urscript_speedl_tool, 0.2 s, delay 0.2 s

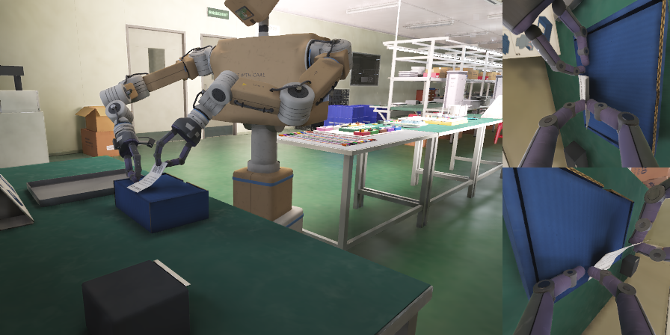R -325 260 980, 37 70 -61, 46 -71 -54, 3, tips 0 -10 146, 0 10 146. L -248 215 961, -58 71 -40, 59 71 40, 0, tips 0 7 144, 0 -5 145. Base. Camera 1159, 0 23 97, 100 -1 0

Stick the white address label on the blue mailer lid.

speedl(in_tool([0.000, 0.000, 0.000, 0.00, 0.00, 0.00]), a=5) # right
rq_move(226) # right
set_thumb([0.000, 0.000, 0.000]) # right
set_index([0.000, 0.000, 0.000]) # right
speedl(in_tool([-0.002, -0.022, -0.006, 0.00, 0.00, 0.00]), a=5) # left
rq_move(255) # left
set_thumb([0.000, 0.000, 0.000]) # left
set_index([0.000, 0.000, 0.000]) # left
set_base([0.000, 0.000, 0.00])
